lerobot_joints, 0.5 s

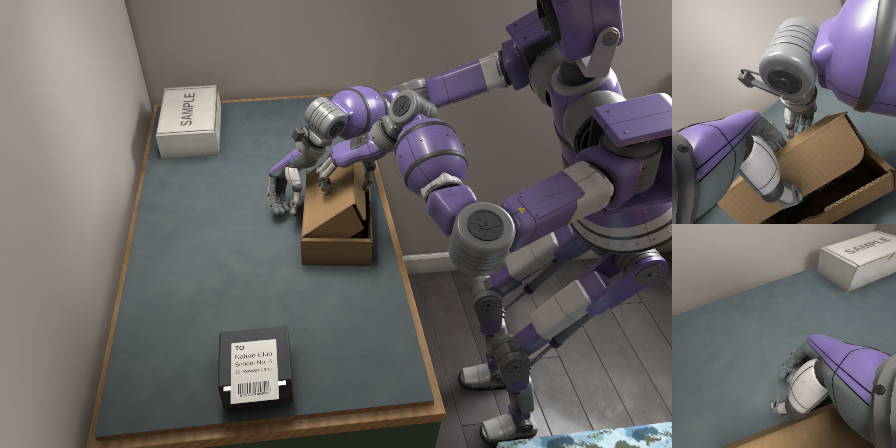R joints 86 17 -48 76 38 -82 97, 661 -31 925, 8 61 -79, 70 -60 -39, 30, tips 15 24 125, 21 69 126, 4 69 126, -12 70 121. L joints 106 27 -75 113 44 -92 71, 530 1 1012, 9 -1 -100, -99 13 -9, 64, tips 15 -6 124, 21 -86 125, 4 -86 125, -12 -85 122. Torso joints 417. Base. Camera 664 939 1796, -9 -72 -69, -99 12 0
{"right_j1.pos": 85.6, "right_j2.pos": 16.7, "right_j3.pos": -48.0, "right_j4.pos": 76.2, "right_j5.pos": 37.9, "right_j6.pos": -81.8, "right_j7.pos": 96.6, "right_grip.pos": 31, "right_thumb_x.pos": 15.3, "right_thumb_y.pos": 24.0, "right_thumb_z.pos": 124.6, "right_index_x.pos": 20.8, "right_index_y.pos": 69.0, "right_index_z.pos": 125.9, "right_middle_x.pos": 4.2, "right_middle_y.pos": 69.0, "right_middle_z.pos": 125.5, "right_ring_x.pos": -12.2, "right_ring_y.pos": 69.7, "right_ring_z.pos": 121.1, "left_j1.pos": 106.3, "left_j2.pos": 26.8, "left_j3.pos": -74.5, "left_j4.pos": 113.1, "left_j5.pos": 44.1, "left_j6.pos": -91.5, "left_j7.pos": 71.5, "left_grip.pos": 67, "left_thumb_x.pos": 15.0, "left_thumb_y.pos": -6.3, "left_thumb_z.pos": 124.1, "left_index_x.pos": 20.5, "left_index_y.pos": -85.8, "left_index_z.pos": 125.1, "left_middle_x.pos": 4.4, "left_middle_y.pos": -85.7, "left_middle_z.pos": 125.0, "left_ring_x.pos": -12.5, "left_ring_y.pos": -85.4, "left_ring_z.pos": 122.0, "t1.pos": 417.4, "forward.pos": 0.0, "left.pos": 0.0, "turn_left.pos": 0.0}

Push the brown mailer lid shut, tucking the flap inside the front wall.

{"right_j1.pos": 85.6, "right_j2.pos": 16.7, "right_j3.pos": -48.0, "right_j4.pos": 76.3, "right_j5.pos": 37.9, "right_j6.pos": -81.8, "right_j7.pos": 96.6, "right_grip.pos": 31, "right_thumb_x.pos": 15.3, "right_thumb_y.pos": 24.1, "right_thumb_z.pos": 124.6, "right_index_x.pos": 20.8, "right_index_y.pos": 69.0, "right_index_z.pos": 125.9, "right_middle_x.pos": 4.3, "right_middle_y.pos": 68.6, "right_middle_z.pos": 125.6, "right_ring_x.pos": -12.1, "right_ring_y.pos": 69.7, "right_ring_z.pos": 121.1, "left_j1.pos": 100.8, "left_j2.pos": 29.9, "left_j3.pos": -80.4, "left_j4.pos": 122.0, "left_j5.pos": 24.6, "left_j6.pos": -89.1, "left_j7.pos": 78.7, "left_grip.pos": 52, "left_thumb_x.pos": 15.0, "left_thumb_y.pos": -10.9, "left_thumb_z.pos": 125.0, "left_index_x.pos": 21.2, "left_index_y.pos": -85.6, "left_index_z.pos": 124.6, "left_middle_x.pos": 3.4, "left_middle_y.pos": -85.3, "left_middle_z.pos": 125.0, "left_ring_x.pos": -12.4, "left_ring_y.pos": -85.5, "left_ring_z.pos": 122.1, "t1.pos": 417.3, "forward.pos": 0.0, "left.pos": 0.0, "turn_left.pos": 0.0}
